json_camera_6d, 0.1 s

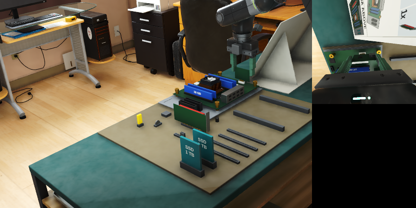R 331 -129 1562, 11 89 44, 67 26 -69, 73. Base. Camera 670, -10 -90 -43
{"arm": {"position": [0.331, -0.129, 1.562], "rotation": [0.733, -0.372, 0.570, 0.672, 0.261, -0.693], "gripper": 0.073}, "base": [0.000, 0.000, 0.000]}

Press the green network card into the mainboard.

{"arm": {"position": [0.331, -0.123, 1.565], "rotation": [0.733, -0.371, 0.570, 0.671, 0.260, -0.694], "gripper": 0.063}, "base": [0.000, 0.000, 0.000]}
